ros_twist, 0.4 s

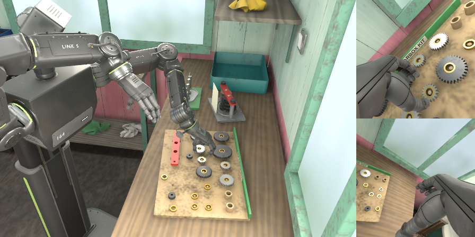R 424 8 416, 0 0 -100, 100 0 0, 81, tips 13 -10 103, 18 89 104, 3 90 105, -11 90 102, -24 88 86. L 509 292 69, 0 0 -100, -95 -30 0, 44, tips 12 -11 104, 20 -67 105, 6 -67 105, -9 -34 56, -18 -33 50. Base. Camera 836 -567 883, -38 73 -57, 89 46 0

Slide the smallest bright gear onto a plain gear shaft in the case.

right_twist: {linear: {x: 0.000, y: 0.000, z: 0.000}, angular: {x: 0.00, y: 0.00, z: 0.00}}
right_gripper: {position: 0.081}
right_thumb: {thumb_x: 0.000, thumb_y: 0.000, thumb_z: 0.000}
right_index: {index_x: 0.000, index_y: 0.000, index_z: 0.000}
right_middle: {middle_x: 0.000, middle_y: 0.000, middle_z: 0.000}
right_ring: {ring_x: 0.000, ring_y: 0.000, ring_z: 0.000}
right_little: {little_x: 0.000, little_y: 0.000, little_z: 0.000}
left_twist: {linear: {x: -0.001, y: -0.002, z: -0.015}, angular: {x: 0.00, y: 0.00, z: 0.00}}
left_gripper: {position: 0.044}
left_thumb: {thumb_x: 0.000, thumb_y: 0.000, thumb_z: 0.000}
left_index: {index_x: 0.000, index_y: 0.000, index_z: 0.000}
left_middle: {middle_x: 0.000, middle_y: 0.000, middle_z: 0.000}
left_ring: {ring_x: 0.000, ring_y: 0.000, ring_z: 0.000}
left_little: {little_x: 0.000, little_y: 0.000, little_z: 0.000}
cmd_vel: {linear: {x: 0.000, y: 0.000}, angular: {z: 0.000}}
